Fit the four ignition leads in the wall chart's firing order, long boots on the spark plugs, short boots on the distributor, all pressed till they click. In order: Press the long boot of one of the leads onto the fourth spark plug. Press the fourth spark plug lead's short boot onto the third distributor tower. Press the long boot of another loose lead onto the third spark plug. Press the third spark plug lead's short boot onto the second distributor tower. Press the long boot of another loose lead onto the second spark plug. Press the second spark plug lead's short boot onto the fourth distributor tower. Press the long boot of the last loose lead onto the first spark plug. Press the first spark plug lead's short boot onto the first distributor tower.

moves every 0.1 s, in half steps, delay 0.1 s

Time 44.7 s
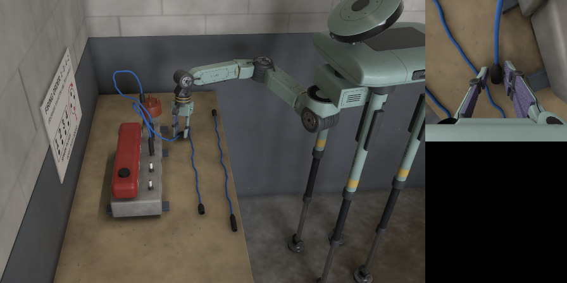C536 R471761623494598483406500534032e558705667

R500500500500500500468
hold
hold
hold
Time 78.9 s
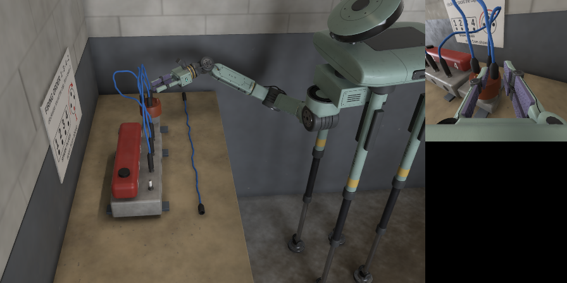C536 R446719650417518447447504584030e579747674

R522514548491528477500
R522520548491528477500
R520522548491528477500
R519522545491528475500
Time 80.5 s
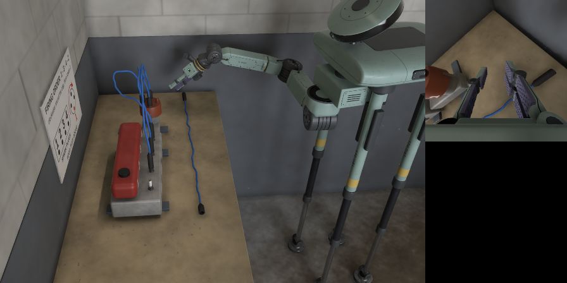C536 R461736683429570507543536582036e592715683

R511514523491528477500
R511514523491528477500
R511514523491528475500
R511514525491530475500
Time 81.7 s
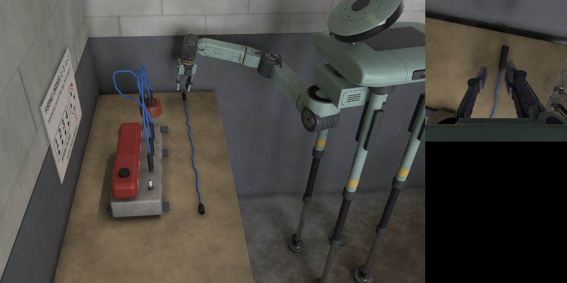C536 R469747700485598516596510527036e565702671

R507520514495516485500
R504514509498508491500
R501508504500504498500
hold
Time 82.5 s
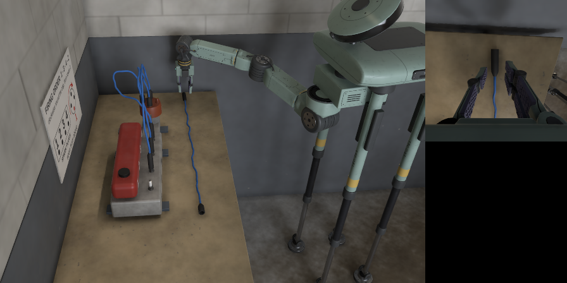C536 R470751703498599514599500514036e557703666

R497534505
R496542507
R497538505
R497528505
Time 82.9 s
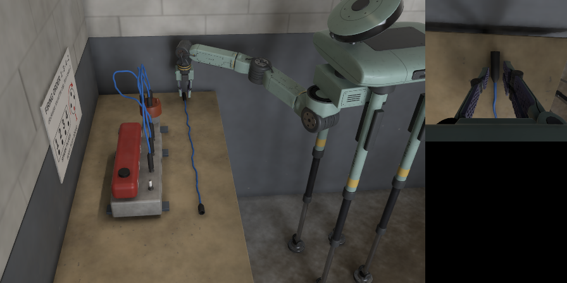C536 R470758704498599514599500514028e556707666

R499516504
R500508502
R500504500
hold
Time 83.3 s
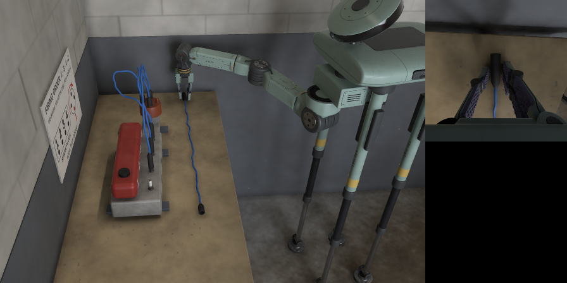C536 R470762705498599514599500514028e556709666

R500500500
R500498500500500500472
hold
R500500500
hold
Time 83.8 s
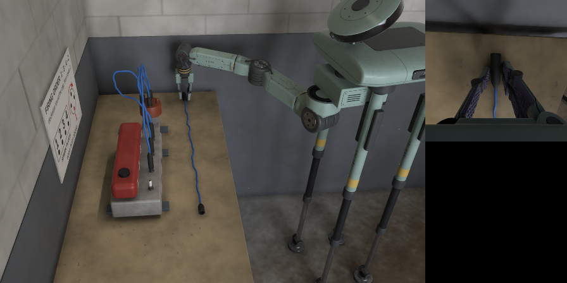C536 R470762705498599514599500514024e556709666

hold
hold
hold
hold
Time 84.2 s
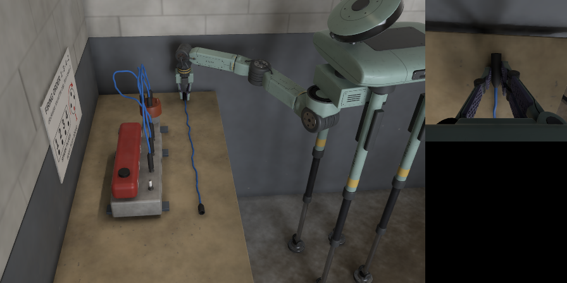C536 R470762705498599514599500514019e556709666

hold
hold
R501492496500502500500
R505480489496502501500
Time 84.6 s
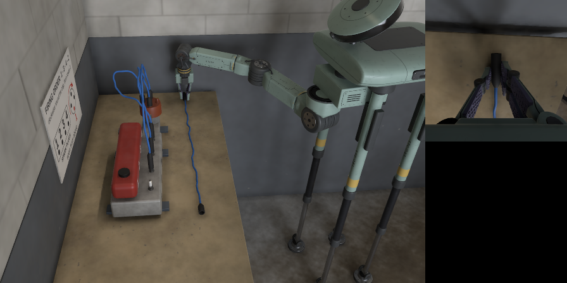C536 R470762705498599514599500514019e556709666

R510460472489506504500
R514444454480508506500
R518440436474510506500
R523442425468512507500
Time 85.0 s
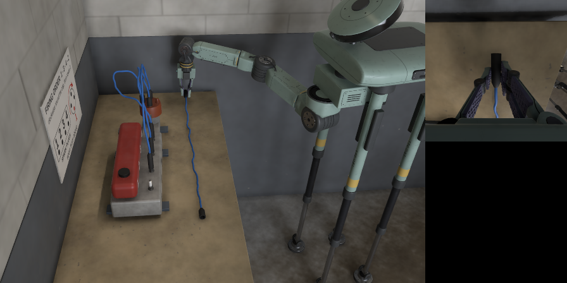C536 R472753697495600504599505509019e560706669

R524448419464514506500
R521456423462512504500
R517462424460512503500
R516468428462512504500
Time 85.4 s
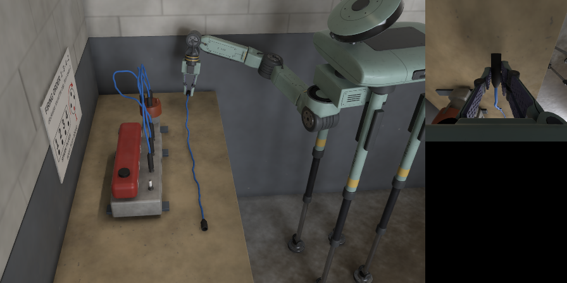C536 R477742680489597480599510497019e568704673

R516470430462512504500
R515472432462512504500
R513476433460512503500
R511478435461512501500
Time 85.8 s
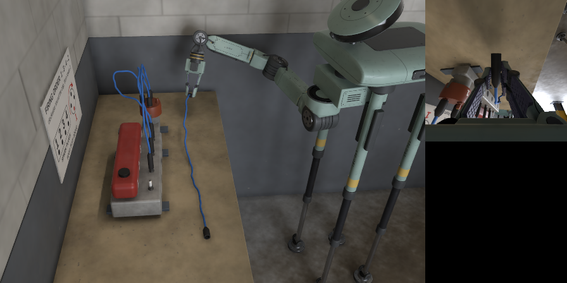C536 R480736667484590459598511486019e574709677

R511478435461512501500
R509478434463512502500e520550511
R508480436463512502500
R508480436461512501500
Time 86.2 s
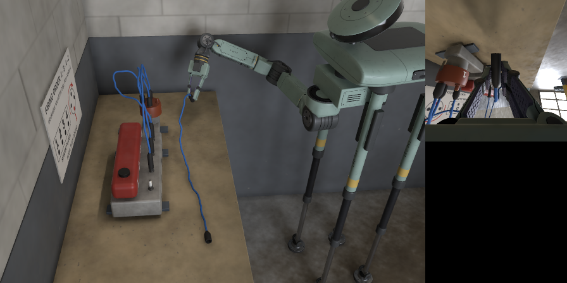C536 R482731653478575438596507474019e580717680

R508480438461512501500
R507482440463512502500
R506484438463514502500
R503484439463514500500
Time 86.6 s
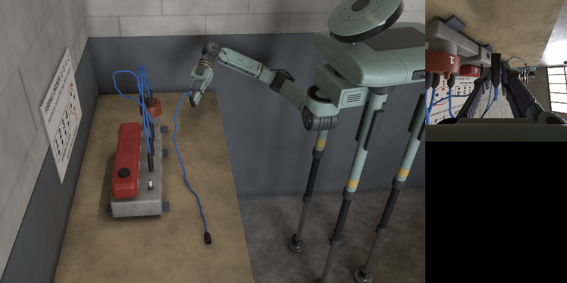C536 R484727637469553421593499463019e585729681

R504484435463512500500
R502484435465512500500
R501486433464514498500
R501486431464514498500
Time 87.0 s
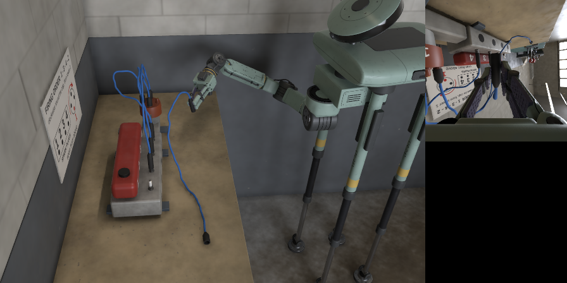C536 R485723625462533414589489456019e590741680

R500486428464516498500
R498486426466516498500e515562479
R498486420466516496500e509556477
R495488413468518497500
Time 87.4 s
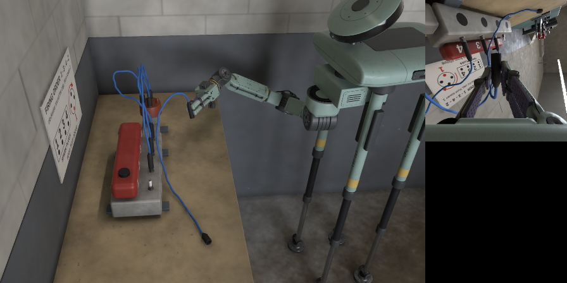C536 R484720609452511413583474451019e594754676

R492488406472518496500
R489488401475518494500e494462517
R487492405482518496500e485402538
R488496417491516496500e472358541
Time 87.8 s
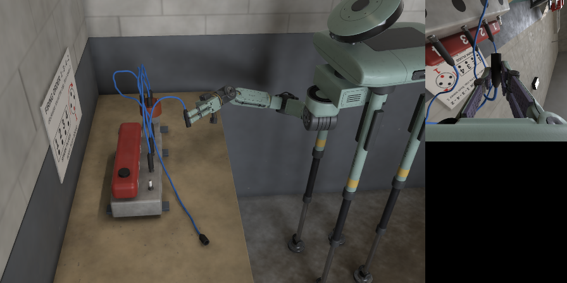C536 R482717586440493421574459447019e593755676

R489498424495514495500
R484500425501512496500
R482500432507512497500e433330481
R479500428513512499500e424354456
